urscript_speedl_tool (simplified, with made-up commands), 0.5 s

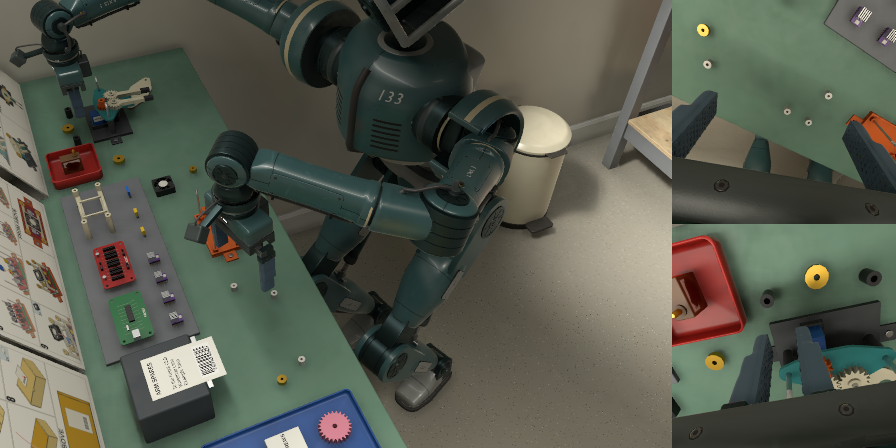R -531 932 1233, 0 100 0, -43 0 90, 22. L -130 848 736, 0 100 0, -66 0 75, 110. Base. Camera 1839, 1 72 69, 100 -2 0

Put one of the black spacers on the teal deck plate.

right: speedl(in_tool([0.035, -0.019, 0.078, 0.00, 0.00, 0.01]), a=5)
right: rq_move(204)
left: speedl(in_tool([0.000, 0.000, 0.000, 0.00, 0.00, 0.00]), a=5)
left: rq_move(0)
set_base([0.000, 0.000, 0.000])
